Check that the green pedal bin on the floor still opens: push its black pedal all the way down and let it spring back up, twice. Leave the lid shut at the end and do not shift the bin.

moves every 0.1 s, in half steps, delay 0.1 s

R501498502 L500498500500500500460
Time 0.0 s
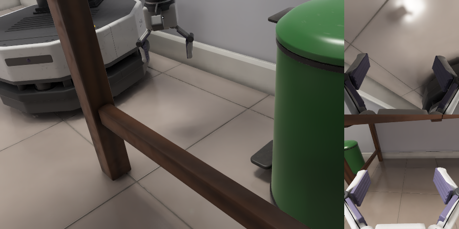C532 R292481397574507433432504426096e252439502 L485579442500600500400500509096e519455457

L508504493497498497460
L523514481490494495460
L540528464483488489460
L557538450478484485460
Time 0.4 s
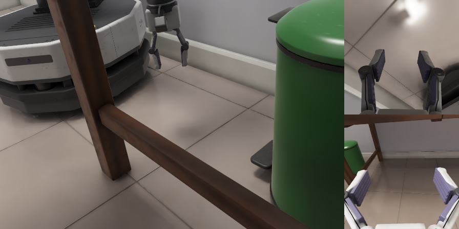C532 R292481397574507433432505426096e252439502 L488581439502600496400503506049e519456457

L566544440472482482460
L570546439471482483500
L571544438469482485500
L572544440469482485500
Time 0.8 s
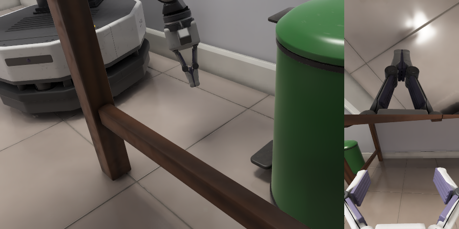C532 R292481397574507433432505426096e252439502 L501590428515597480401514492000e518463452

L572542440467482486500
L572542440466482487500
L573540442466482489500
L572540445466484489500
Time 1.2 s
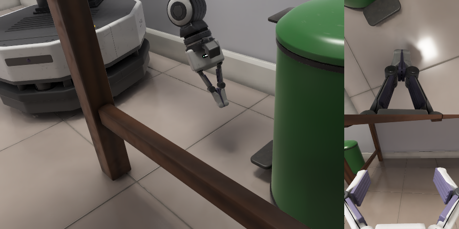C532 R292481397574507433432505426096e252439502 L515599416527589462405519476000e515473447

L565536449467486491500
L553530458472488493500
L542522468477492495500
L528514477483494495500
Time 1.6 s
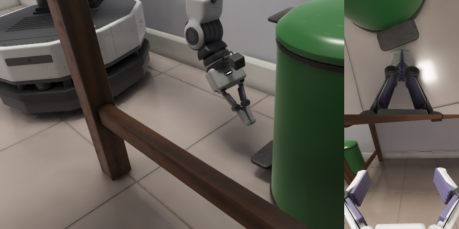C532 R292481397574507433432505426096e252439502 L527606406536578449409518464000e511484442

L517506488490496497500
L507502495
hold
hold
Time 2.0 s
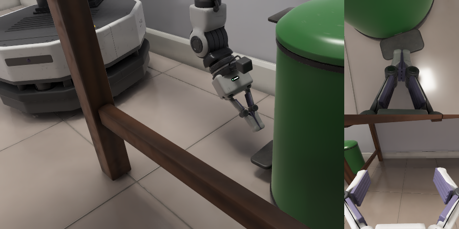C532 R292481397574507433432504426096e252439502 L530608404538575445410517461000e510489441

hold
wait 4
L519508483
L535520468497500499500
L535536468
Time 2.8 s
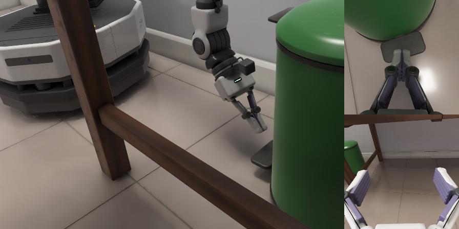C532 R292481397574507433432505426096e252439502 L533609402538574445410517461000e509490441

L524546477
L511548488
L503544497
L500538500
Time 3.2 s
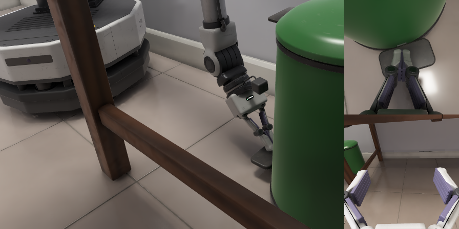C532 R292481397574507433432504426096e252439502 L537617398538574444410517461000e505500439

L500546500
L500544500
L501536502
hold
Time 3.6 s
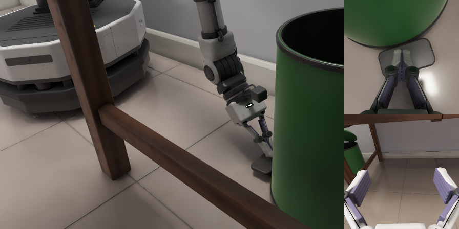C532 R292481397574507433432505426096e252439502 L537623398539573444410518460000e502506438

hold
hold
L498506501
hold
L498498501
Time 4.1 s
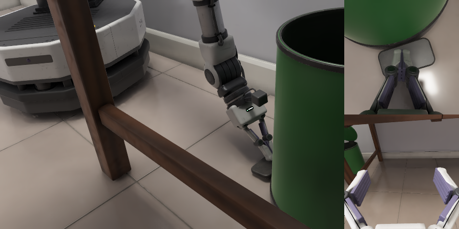C532 R292481397574507433432505426096e252439502 L537624398539573444410518461000e501508438

L499486503
L501470502
L500456500
L500456500
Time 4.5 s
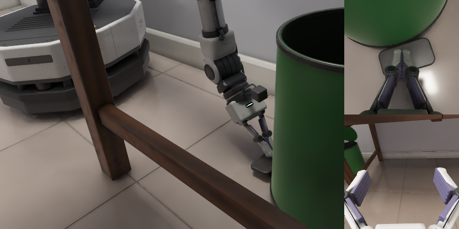C532 R292481397574507433432505426096e252439502 L537620398538574444410517461000e502505438

L500462500
L500468500
L500472500
L500478500
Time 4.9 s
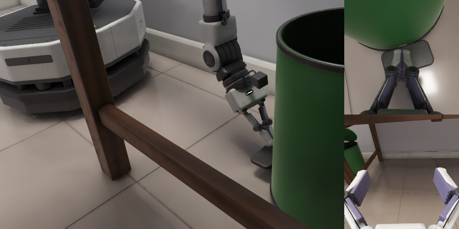C532 R292481397574507433432505426096e252439502 L537613398538574444410517461000e506496439

L502484499
hold
L500500500
L500508500
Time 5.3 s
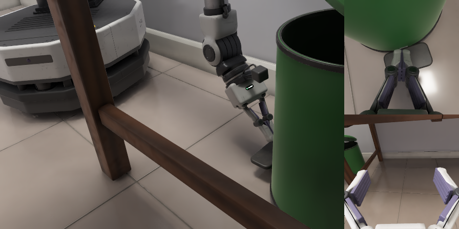C532 R292481397574507433432504426096e252439502 L537611398538574445410517461000e508493440

L498516501
L499522503
L500528500
L500532500
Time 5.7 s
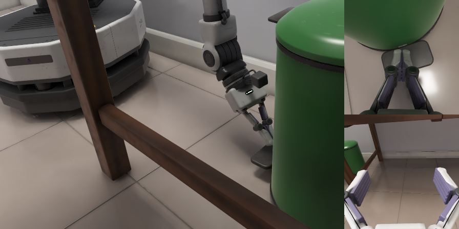C532 R292481397574507433432505426096e252439502 L537614398538574444410517461000e507496439

L500536500
L500536500
L500544500
L500542500
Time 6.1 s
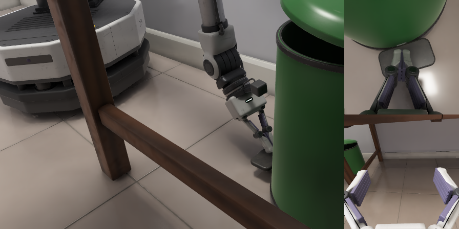C532 R292481397574507433432505426096e252439502 L537619398539573444410518460000e503502438

L501536502
L501526502
hold
hold
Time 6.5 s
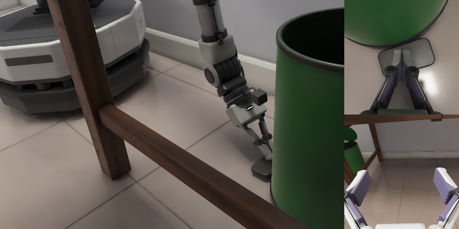C532 R292481397574507433432505426096e252439502 L537624398539573444410517461000e501508438

L498506501
hold
L499504503
L499492503
L499476503
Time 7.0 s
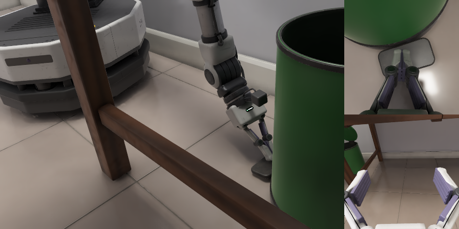C532 R292481397574507433432505426096e252439502 L537624398539573444410518461000e501508438

L500458500
L500446500
L498442505
L491440512500500500540
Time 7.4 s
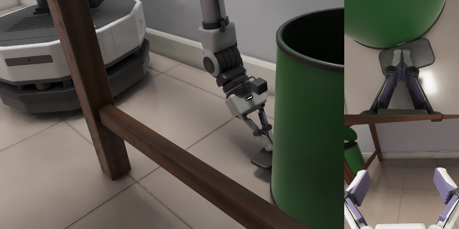C532 R292481397574507433432505426096e252439502 L537616398538574444410517461000e505500439

L482438526500500500540
L471438538500500500540
L462444549500500500540
L459452553500500500540
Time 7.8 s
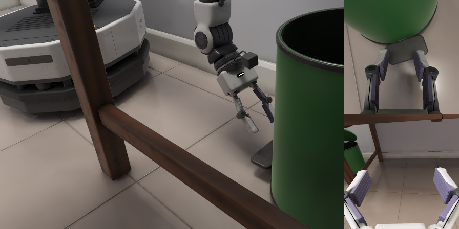C532 R292481397574507433432504426096e252439502 L532604404538574445410518461045e512487443

L458460555500500500540
L461468552500500500520
L467476546
L473480537
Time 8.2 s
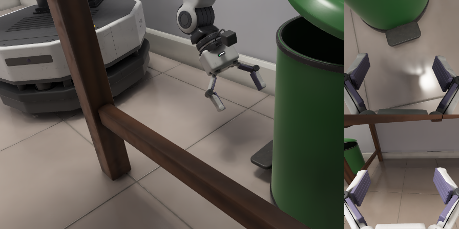C532 R292481397574507433432505426096e252439502 L524596414538574445410518461096e518479449

L480486528
L485490518
L493496509
hold
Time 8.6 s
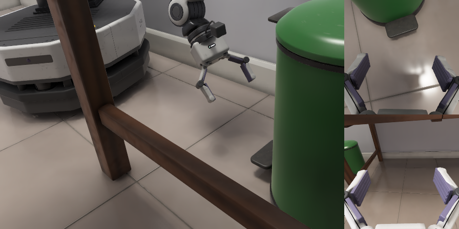C532 R292481397574507433432505426096e252439502 L520593419538574445410518461096e521478452

hold
hold
hold
hold
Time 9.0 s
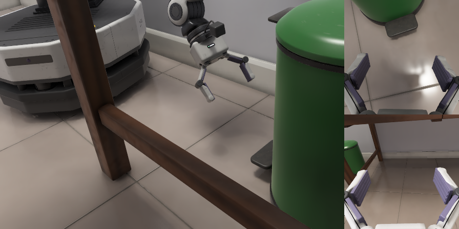C532 R292481397574507433432505426096e252439502 L520593420538574445410518461096e521478452

hold
hold
hold
hold
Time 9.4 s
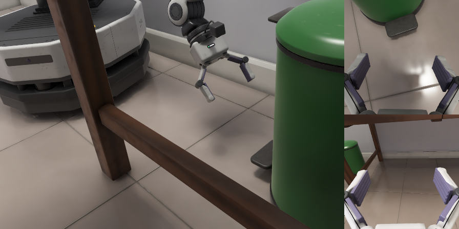C532 R292481397574507433432505426096e252439502 L520593420538574445410518461096e521478452

done
